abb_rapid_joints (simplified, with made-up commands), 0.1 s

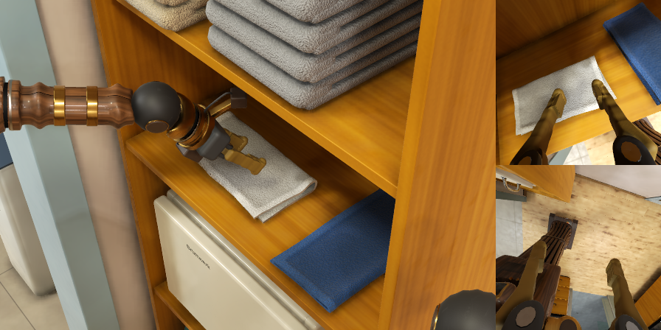R joints 169 19 25 107 -23 -71 31, 387 -193 1401, 0 0 -100, 0 -100 0, 100. L joints 149 56 32 103 97 40 28, 576 357 1332, 66 -12 -74, -19 -98 -1, 46. Torso joints 614. Camera 27 -363 2137, 45 59 -68, 77 -63 -4
T_ROB_R: MoveAbsJ [169.4,19.0,25.3,107.4,-23.5,-71.5,30.7], v10, fine, tool0;
T_ROB_R: g_MoveTo 100.0;
T_ROB_L: MoveAbsJ [148.9,56.3,31.5,103.2,96.9,40.0,28.4], v10, fine, tool0;
T_ROB_L: g_MoveTo 45.5;
Set_torso [614.0];

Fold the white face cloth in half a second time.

T_ROB_L: MoveAbsJ [144.3,44.4,27.9,106.9,81.5,36.9,55.0], v500, fine, tool0;
